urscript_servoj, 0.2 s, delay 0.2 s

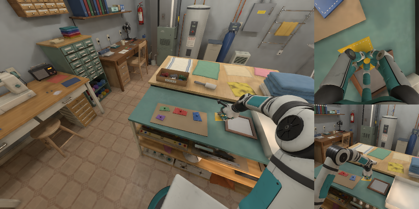R joints -4 28 96 16 37 53, 698 83 81, 32 19 -93, 49 -87 -1, 12, tips 0 -13 146, 12 -4 147, 9 12 146, -8 11 146, -13 -4 146. Torso joints 613. Base. Camera 11 231 702, 59 38 -71, 54 -84 0
servoj([-0.0636, 0.4946, 1.6757, 0.2777, 0.6497, 0.9236])
rq_move(236)
set_thumb([0.000, -0.013, 0.146])
set_index([0.012, -0.004, 0.147])
set_middle([0.009, 0.012, 0.146])
set_ring([-0.008, 0.011, 0.146])
set_little([-0.013, -0.004, 0.146])
set_torso([0.613])
set_base([0.000, 0.000, 0.0000])

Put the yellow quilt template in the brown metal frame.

servoj([0.0478, 0.6528, 1.4211, 0.2624, 0.7546, 0.8889])
rq_move(255)
set_thumb([0.000, -0.001, 0.139])
set_index([-0.007, 0.002, 0.135])
set_middle([-0.003, -0.003, 0.135])
set_ring([0.002, -0.003, 0.136])
set_little([0.004, 0.003, 0.135])
